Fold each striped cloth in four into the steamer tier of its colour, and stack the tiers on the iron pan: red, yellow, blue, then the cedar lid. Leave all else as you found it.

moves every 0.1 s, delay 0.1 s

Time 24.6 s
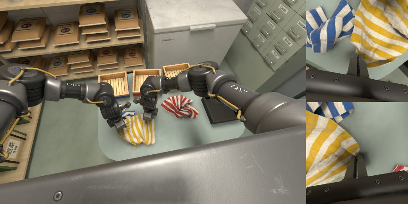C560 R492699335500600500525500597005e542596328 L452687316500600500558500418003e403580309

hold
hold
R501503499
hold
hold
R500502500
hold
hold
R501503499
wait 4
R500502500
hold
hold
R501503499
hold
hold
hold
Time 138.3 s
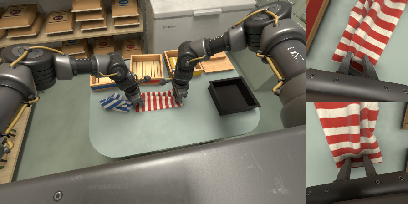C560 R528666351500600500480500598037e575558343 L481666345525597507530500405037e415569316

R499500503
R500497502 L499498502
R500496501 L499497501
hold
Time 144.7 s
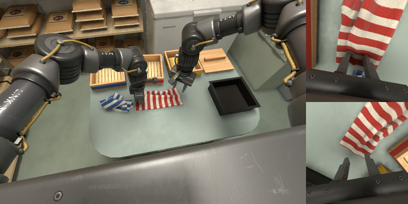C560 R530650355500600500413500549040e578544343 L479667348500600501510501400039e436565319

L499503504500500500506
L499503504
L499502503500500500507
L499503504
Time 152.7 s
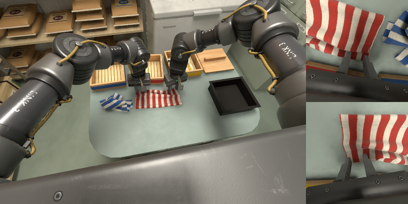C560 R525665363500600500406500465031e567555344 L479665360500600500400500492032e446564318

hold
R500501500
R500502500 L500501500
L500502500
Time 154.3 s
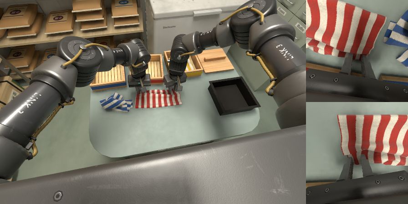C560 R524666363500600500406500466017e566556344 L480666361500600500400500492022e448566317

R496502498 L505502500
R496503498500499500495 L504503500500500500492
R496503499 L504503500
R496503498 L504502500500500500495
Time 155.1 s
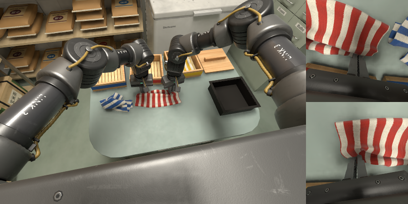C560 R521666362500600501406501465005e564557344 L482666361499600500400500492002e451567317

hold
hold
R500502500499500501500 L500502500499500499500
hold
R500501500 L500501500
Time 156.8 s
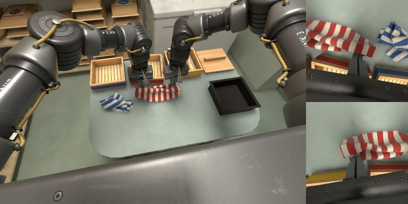C560 R523646361499600499403499474002e572542344 L482646357500600500401500487002e440550320

R501471499500502500500 L500471496500499500500
R501471499500502500500e504476497 L500471496
R501469499500502500500e503477497 L499469497500499500500
R500467499e503475496 L500468497
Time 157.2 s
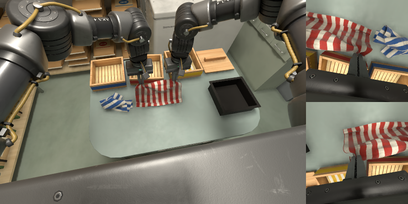C560 R523635361499600500403499477002e573533343 L482635355500600500401500486002e437542320

R500467499500502500500 L500467497500498500500e498470498
R500467500 L501467497e499469497
R501466500499502500500 L500466497e498469496
R501467499 L500467497500499500500e498471495
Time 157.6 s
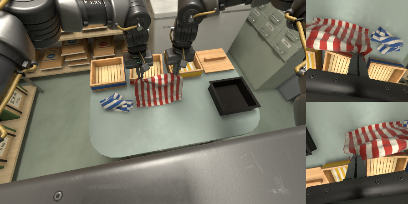C560 R523623361499600500402499479002e575525341 L482623354500600500401500484002e436532319

R500467499 L500467497e500470494
R500468499500501499500 L499468498499499500500e499471493
R500470499 L500470498499499500500
R501472499500501500500 L500472498
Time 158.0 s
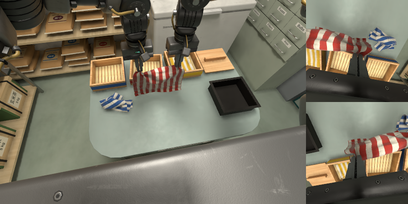C560 R523611360499600499402499480002e576519339 L482612353500600500401500483002e435523318

R500475500500501500500 L500474498500499500500e500480494
R501478500 L500477498e502478493
R500480500500501500500 L500479498e502479493
R500484499 L500484498
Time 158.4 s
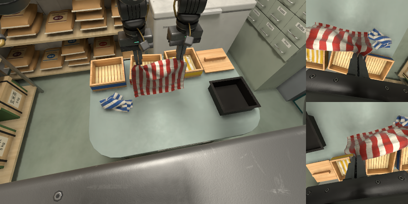C560 R523601360500600499402500481002e577512336 L482601353500600500402500482002e436513315

R500487500500501500500e499488495 L500488499
R500493500e498490496 L500493500
hold
hold
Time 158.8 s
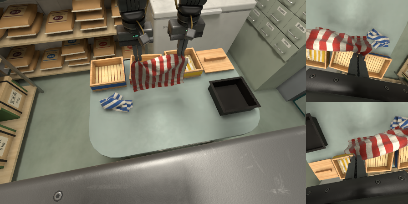C560 R524596360500600500402500482002e577508335 L482596352500600500402500482002e436511314

R500500500 L500500500
hold
hold
hold
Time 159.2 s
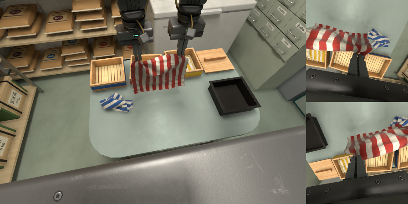C560 R523596360500600499402500482002e577508335 L482596352500600500402500482002e436511314

hold
hold
hold
hold
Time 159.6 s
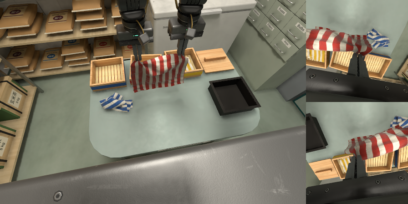C560 R524596360500600499402500482002e577508335 L482596352501600500402500482002e436511314

hold
hold
hold
hold
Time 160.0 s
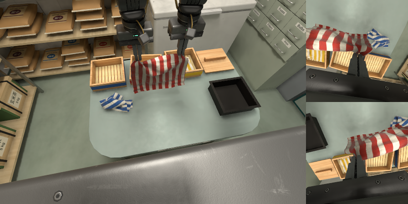C560 R524596360500600499402500482002e577508335 L482596352501600500402500482002e436511314

hold
hold
hold
hold
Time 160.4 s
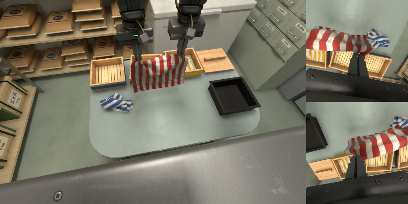C560 R524596360500600499402500482002e577508335 L482596352501600500402500482002e436511314

hold
hold
hold
hold
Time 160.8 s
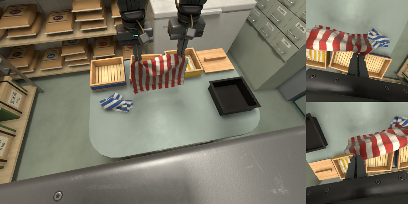C560 R524596360500600499402500482002e577508335 L482596352501600500402500482002e436511314

hold
hold
hold
hold
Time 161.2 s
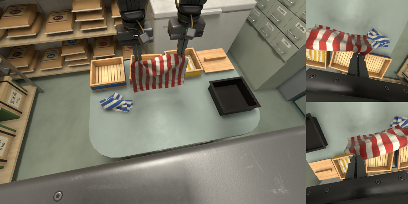C560 R524596360500600499402500482002e577508335 L482596352501600500402500482002e436511314

hold
hold
hold
hold
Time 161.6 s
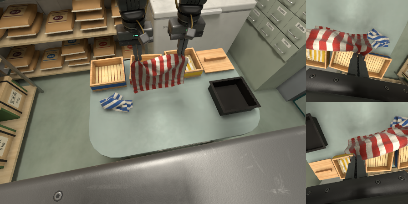C560 R524596360500600499402500482002e577508335 L482596352501600500402500482002e436511314

hold
hold
hold
hold
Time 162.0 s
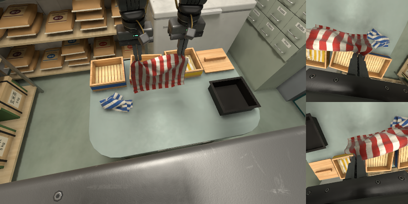C560 R524596360500600499402500482002e577508335 L482596352501600500402500482002e436511314

hold
hold
hold
hold
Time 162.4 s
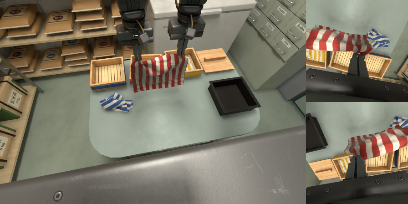C560 R524596360500600499402500482002e577508335 L482596352501600500402500482002e436511314

hold
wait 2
R499503501 L499503501500499500500
R499508503501499500500 L499508503
R499512506 L499512506
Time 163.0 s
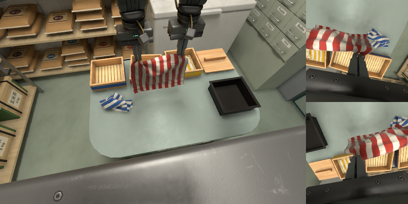C560 R523597360500600500402500482002e577508335 L482597353500600500402500481002e436511314

R499515508 L499515508501500501500
R499517509 L499517509
R499519509 L499519509
R498520509 L499520510
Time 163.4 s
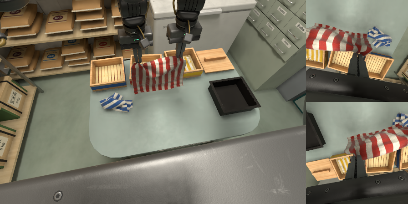C560 R523604364500600500402500481002e575513337 L482604356500600500402500481002e438516316

R498520510 L499520510
R498521510 L498521510
R499521509 L499521509
R499520508 L499520508
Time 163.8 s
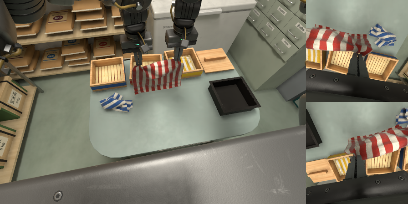C560 R522612367500600500402500481002e572519340 L481612360500600500402500481002e440522317

R499518506 L500519506
R499516505 L499517505
R499515502 L499515503
R499513500 L500513500
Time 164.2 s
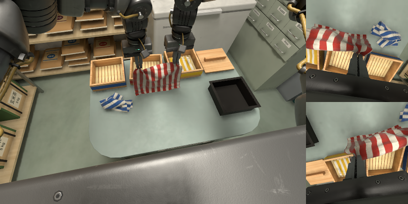C560 R522618369500600500402500481002e571523341 L481618362500600500402500481002e442527318

R500511497 L501511496
R501510493 L502509492
R502509489 L502509489
R503508487 L502509487
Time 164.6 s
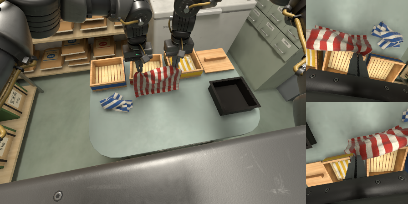C560 R522623367500600500402500481002e571526342 L482622360500600501402500481002e441530319

R503508485 L502508486
R503508485 L502508486
R502509486 L503508486
R502510486 L503510486
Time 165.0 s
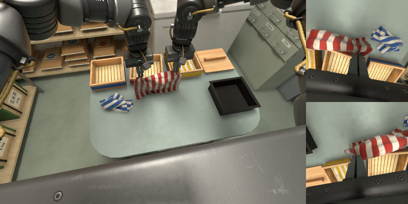C560 R523626362500600500402500481002e574528342 L482626354500600501402500481002e438531319

R502511486e502503500 L503510486
R503511486 L502512486
R503511487 L502512486
R503512486 L502513486
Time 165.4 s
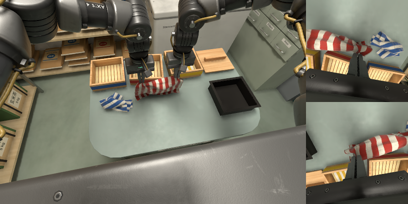C560 R524630357500600500402500481002e575529342 L484630349500600500402500481002e437533320

R502513486 L503513486
R502513486 L503513486e498506501
R502513486 L502512486e498506501
R503512486 L502512486e498506501
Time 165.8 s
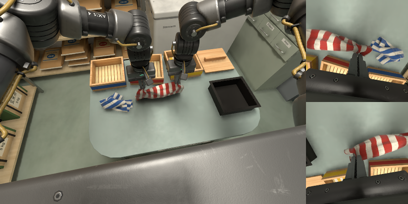C560 R525634352500600500402500481002e576532342 L484634345500600500402500481002e436536320

R503512485 L503512485e498508501
R503510485 L503511485e501505500
R503509485 L503509485e498505501
R503507485 L502507486e500504500
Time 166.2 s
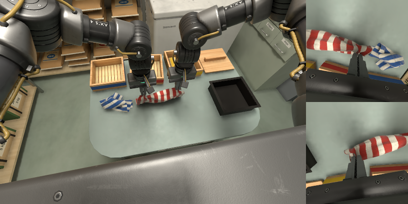C560 R526639346500600500402500481002e577536342 L485639339500600501402500481002e436538320

R502505486 L503505486
R502505485 L502505485499500500500
R503502486 L503502485
R503503484 L503503485
